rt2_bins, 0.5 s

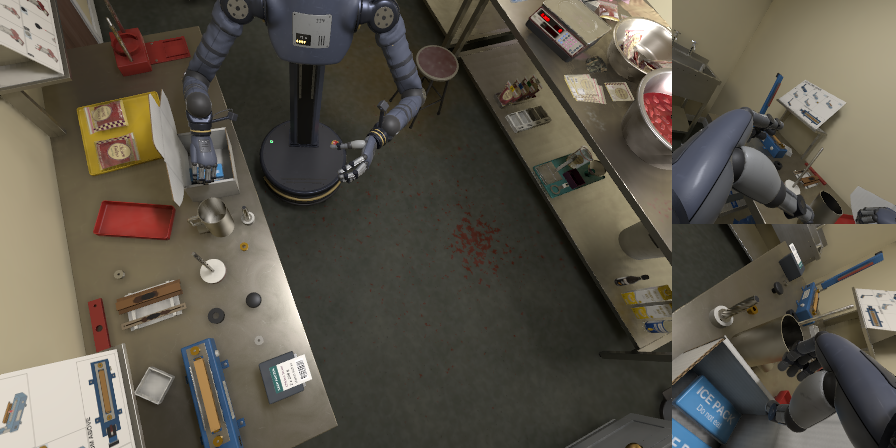R 537 -345 1020, 21 -32 -93, 93 37 8, 40, tips 15 19 124, 20 74 125, 3 74 125, -13 75 122, -27 77 110. L 560 76 1170, 20 -97 -17, -94 -15 -29, 96, tips 15 12 123, 21 -106 124, 4 -106 125, -13 -107 122, -28 -104 102. Base. Camera 1079 -51 2062, -33 12 -94, 4 99 11

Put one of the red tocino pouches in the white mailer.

0 128 128 128 128 128 128 150 128 128 128 128 128 128 128 128 128 128 128 128 128 128 128 128 128 128 128 128 128 0 128 128 128 128 128 128 128 128 128 128 128 128 128 128 128 128 128 128
